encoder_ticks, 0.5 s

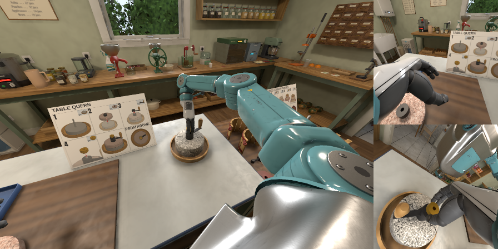R joints 99 45 -110 49 128 -106 -136, 474 -394 147, 0 0 -100, -76 65 0, 33, tips 14 23 125, 25 71 126, 6 72 126. L joints 76 73 -79 123 -128 41 -88, 504 221 196, 16 -62 -77, -97 -25 0, 57, tips 15 -11 125, 24 -83 126, 6 -84 125. Torso joints 347. Base. Head -42 38. Camera 119 -57 555, 59 -52 -62, -67 -75 0
3174,2558,799,2607,3508,843,500,33,14,23,125,25,71,126,6,72,126,2917,2875,1154,3445,597,2518,1049,57,15,-11,125,24,-83,126,6,-84,125,347,0,0,2048,1573,2484

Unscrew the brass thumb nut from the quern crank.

3210,2820,817,2922,3555,1255,1119,42,14,18,124,24,76,126,6,75,126,2917,2875,1153,3444,596,2517,1049,58,15,-10,125,24,-83,126,6,-84,125,347,0,0,2048,1575,2484
